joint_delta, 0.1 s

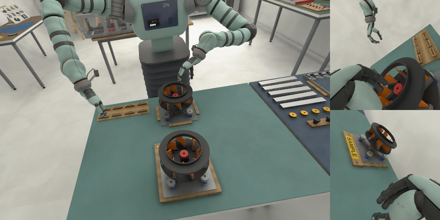R joints 111 66 -147 93 12 10 98, 532 -332 173, 0 0 -100, 86 50 0, 14, tips 12 26 104, 20 53 105, 6 53 105. L joints 36 51 -47 128 67 -62 30, 379 64 170, 10 -18 -98, -50 84 -21, 66, tips 13 4 105, 18 -76 105, 3 -72 105. Torso joints 316. Base. Camera 1099 -88 644, -74 3 -67, 13 99 -10

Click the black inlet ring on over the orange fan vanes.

R500500500500500500500501t500500500i500500500m500500500 L500500500499501500500489t500490500i500505500m500502500 B500500500
